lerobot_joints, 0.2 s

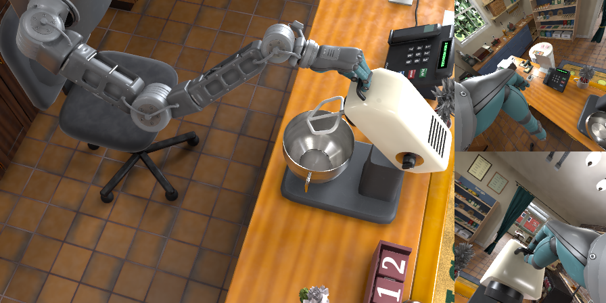R joints 61 13 -30 74 2 -55 31, 816 -167 494, 63 -2 -78, 78 -2 63, 0, tips 16 39 123, 21 49 125, 3 45 123, -12 51 120. L joints 138 14 -114 64 -74 98 -80, 602 110 663, 5 -23 -97, -55 -82 17, 96, tips 15 12 123, 21 -106 124, 4 -106 125, -13 -107 122. Torso joints 725. Camera 789 -991 1593, -18 45 -87, 96 27 -6
{"right_j1.pos": 60.7, "right_j2.pos": 12.8, "right_j3.pos": -29.5, "right_j4.pos": 73.6, "right_j5.pos": 2.2, "right_j6.pos": -54.8, "right_j7.pos": 30.5, "right_grip.pos": 0, "right_thumb_x.pos": 15.6, "right_thumb_y.pos": 38.6, "right_thumb_z.pos": 123.2, "right_index_x.pos": 21.1, "right_index_y.pos": 49.2, "right_index_z.pos": 125.3, "right_middle_x.pos": 3.0, "right_middle_y.pos": 45.3, "right_middle_z.pos": 123.1, "right_ring_x.pos": -12.3, "right_ring_y.pos": 51.4, "right_ring_z.pos": 120.4, "left_j1.pos": 137.5, "left_j2.pos": 14.1, "left_j3.pos": -114.2, "left_j4.pos": 64.0, "left_j5.pos": -73.9, "left_j6.pos": 98.1, "left_j7.pos": -80.3, "left_grip.pos": 100, "left_thumb_x.pos": 15.0, "left_thumb_y.pos": 12.0, "left_thumb_z.pos": 123.1, "left_index_x.pos": 21.1, "left_index_y.pos": -105.7, "left_index_z.pos": 124.2, "left_middle_x.pos": 4.0, "left_middle_y.pos": -106.2, "left_middle_z.pos": 125.3, "left_ring_x.pos": -12.6, "left_ring_y.pos": -106.9, "left_ring_z.pos": 121.5, "t1.pos": 725.2}

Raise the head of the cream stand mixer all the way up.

{"right_j1.pos": 62.3, "right_j2.pos": 12.3, "right_j3.pos": -29.3, "right_j4.pos": 71.9, "right_j5.pos": 2.2, "right_j6.pos": -54.1, "right_j7.pos": 30.2, "right_grip.pos": 0, "right_thumb_x.pos": 20.2, "right_thumb_y.pos": 75.1, "right_thumb_z.pos": 102.4, "right_index_x.pos": 18.1, "right_index_y.pos": 24.3, "right_index_z.pos": 112.3, "right_middle_x.pos": 4.7, "right_middle_y.pos": 39.1, "right_middle_z.pos": 119.2, "right_ring_x.pos": -11.9, "right_ring_y.pos": 49.0, "right_ring_z.pos": 119.2, "left_j1.pos": 137.5, "left_j2.pos": 13.9, "left_j3.pos": -114.2, "left_j4.pos": 63.6, "left_j5.pos": -74.0, "left_j6.pos": 98.0, "left_j7.pos": -80.4, "left_grip.pos": 100, "left_thumb_x.pos": 15.0, "left_thumb_y.pos": 12.0, "left_thumb_z.pos": 123.1, "left_index_x.pos": 21.1, "left_index_y.pos": -105.7, "left_index_z.pos": 124.2, "left_middle_x.pos": 4.0, "left_middle_y.pos": -106.2, "left_middle_z.pos": 125.3, "left_ring_x.pos": -12.6, "left_ring_y.pos": -106.9, "left_ring_z.pos": 121.5, "t1.pos": 725.7}
